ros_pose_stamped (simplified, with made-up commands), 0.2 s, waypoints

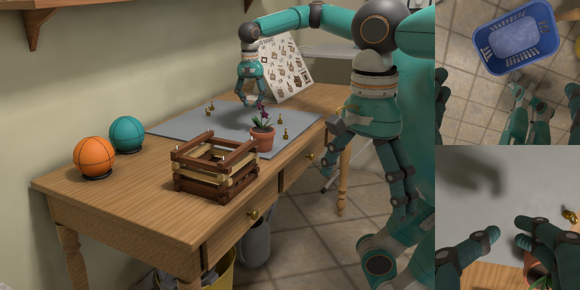R 475 -344 128, -1 0 -100, -97 23 1, 15, tips 0 -17 146, 12 16 147, -12 15 147. L 310 424 219, 0 -1 -100, 56 -83 1, 126, tips 0 75 145, 12 -74 147, -12 -74 147. Base. Camera 477 954 514, 9 -92 -39, -100 -7 -5
right_pose: {position: {x: 0.4755, y: -0.3435, z: 0.1281}, orientation: {x: 0.619, y: -0.785, z: -0.002, w: 0.005}}
right_gripper: {position: 0.0153}
right_thumb: {thumb_x: 0.0000, thumb_y: -0.0167, thumb_z: 0.1456}
right_index: {index_x: 0.0115, index_y: 0.0158, index_z: 0.1469}
right_middle: {middle_x: -0.0115, middle_y: 0.0154, middle_z: 0.1468}
left_pose: {position: {x: 0.3100, y: 0.4235, z: 0.2188}, orientation: {x: 0.956, y: 0.293, z: 0.000, w: 0.003}}
left_gripper: {position: 0.1261}
left_thumb: {thumb_x: 0.0000, thumb_y: 0.0751, thumb_z: 0.1454}
left_index: {index_x: 0.0115, index_y: -0.0740, index_z: 0.1466}
left_middle: {middle_x: -0.0115, middle_y: -0.0740, middle_z: 0.1466}
base: {forward: 0.0000, left: 0.0000, turn_left: 0.000}

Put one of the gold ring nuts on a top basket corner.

right_pose: {position: {x: 0.4296, y: -0.3895, z: 0.1121}, orientation: {x: 0.643, y: -0.766, z: -0.002, w: 0.006}}
right_thumb: {thumb_x: 0.0000, thumb_y: -0.0170, thumb_z: 0.1457}
right_index: {index_x: 0.0115, index_y: 0.0157, index_z: 0.1470}
right_middle: {middle_x: -0.0115, middle_y: 0.0151, middle_z: 0.1468}
left_pose: {position: {x: 0.3100, y: 0.4236, z: 0.2188}, orientation: {x: 0.956, y: 0.293, z: 0.000, w: 0.003}}
